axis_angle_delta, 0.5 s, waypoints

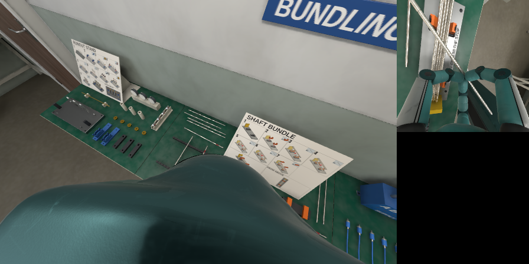R 39 -298 889, -31 -20 -93, -86 48 18, 2, tips 0 -7 137, 12 7 136, -7 4 136. Base. Camera 91 18 1524, 46 13 -88, 27 -96 0

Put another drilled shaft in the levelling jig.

position: 0.0 -0.1 0.0; rotation: 0.36 0.93 -0.07 0.1; gripper: 0.0; thumb: 0.0 0.5 -0.4; index: -0.8 -0.5 -0.5; middle: 0.6 -0.4 -0.6
base: 8.4 -0.5 -7.4
